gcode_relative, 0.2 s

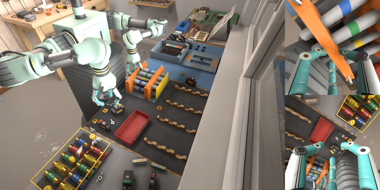R 449 -338 1010, 0 0 -100, -100 -1 0, 50, tips 0 -33 147, 28 17 146, -28 17 147. L 331 60 860, 3 1 -100, 100 -1 3, 34, tips 0 28 147, 20 -12 146, -21 -12 146. Base. Camera 812 -667 1492, -36 61 -70, 88 48 -4

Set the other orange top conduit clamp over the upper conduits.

T2 G91 G1 X0.0 Y0.0 Z0.0 A0.0 B0.0 C0.0 S30.9
T2 M100 (thumb) 0.0 5.4 1.9
T2 M100 (index) -0.3 -2.0 0.1
T2 M100 (middle) -0.8 -2.6 1.0
